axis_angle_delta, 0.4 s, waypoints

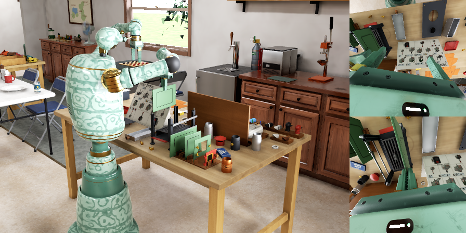R 421 -24 337, 0 0 -100, -43 90 0, 4. L 309 170 499, 0 0 -100, 0 100 0, 110. Base. Camera -436 -2069 872, 39 87 -31, 91 -41 0

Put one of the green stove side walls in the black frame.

right position: 0.0 0.0 -9.2; rotation: -0.84 0.33 0.43 0.5; gripper: 0.0
left position: 0.0 0.0 0.0
base: 0.0 0.0 0.0
